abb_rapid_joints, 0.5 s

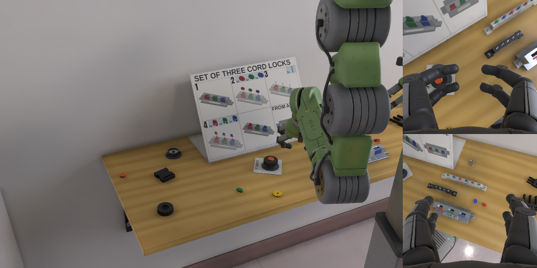R joints 6 6 -2 122 68 -122 94, 522 -135 188, 43 39 -81, 67 -74 0, 126, tips 18 -74 147, 18 74 147, -18 74 147, -18 -74 147. L joints 1 -30 19 116 33 -87 101, 435 172 90, 53 -12 -84, -22 -97 0, 35, tips 18 26 131, 18 -26 130, -18 -26 131, -18 26 131. Torso joints 771. Base. Camera -732 506 801, 87 -2 -50, -3 -100 -1
T_ROB_R: MoveAbsJ [6.1,5.8,-2.2,121.7,68.4,-122.2,94.5], vmax, fine, tool0;
T_ROB_R: g_MoveTo 126.1;
T_ROB_R: Set_thumb [18.4,-73.8,146.7];
T_ROB_R: Set_index [18.4,73.7,146.7];
T_ROB_R: Set_middle [-18.4,73.7,146.7];
T_ROB_R: Set_ring [-18.4,-73.7,146.7];
T_ROB_L: MoveAbsJ [1.0,-30.1,18.7,116.0,32.9,-86.6,101.2], vmax, fine, tool0;
T_ROB_L: g_MoveTo 35.4;
T_ROB_L: Set_thumb [18.4,25.7,130.7];
T_ROB_L: Set_index [18.4,-25.8,130.3];
T_ROB_L: Set_middle [-18.4,-26.4,130.9];
T_ROB_L: Set_ring [-18.4,26.2,130.8];
Set_torso [771.5];
Set_base [0.0,0.0,0.0];

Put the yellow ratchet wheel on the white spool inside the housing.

T_ROB_R: MoveAbsJ [6.1,5.9,-2.2,121.6,68.4,-122.2,94.4], vmax, fine, tool0;
T_ROB_R: Set_index [18.4,73.6,146.7];
T_ROB_R: Set_middle [-18.4,73.6,146.7];
T_ROB_L: MoveAbsJ [-16.9,-38.8,16.4,121.0,23.2,-77.6,110.1], vmax, fine, tool0;
T_ROB_L: Set_index [18.4,-25.6,130.3];
T_ROB_L: Set_middle [-18.4,-26.8,131.1];
T_ROB_L: Set_ring [-18.4,26.4,131.1];
